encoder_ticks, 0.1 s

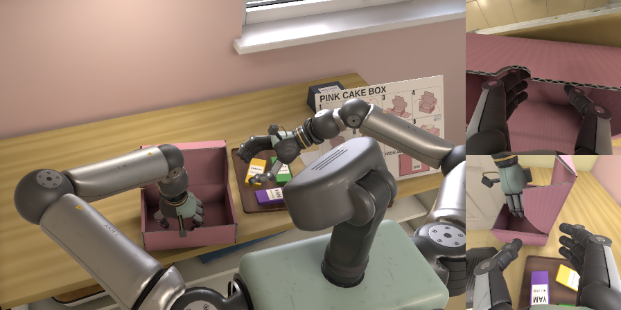R joints 78 50 -69 105 -50 18 148, 575 -40 1012, 15 82 -55, 98 -5 19, 62, tips 0 -45 145, 23 34 146, 0 34 146, -23 34 146. L joints 114 41 -118 117 -60 -2 64, 538 159 890, 25 -13 -96, 18 98 -9, 62, tips 0 45 146, 23 -27 147, 0 -34 147, -23 -34 147. Torso joints 659. Base. Camera -328 332 1920, 70 -25 -67, -31 -95 3
2930,2620,1259,3248,1476,2251,3733,62,0,-45,145,23,34,146,0,34,146,-23,34,146,3340,2512,708,3374,1366,2029,2780,62,0,45,146,23,-27,147,0,-34,147,-23,-34,147,659,0,0,2048

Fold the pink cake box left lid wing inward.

2994,2652,1226,3365,1425,2169,3618,60,0,-42,145,23,35,146,0,34,146,-23,34,147,3364,2513,715,3383,1350,2047,2789,56,0,38,145,23,-32,147,0,-34,147,-23,-34,147,659,0,0,2048
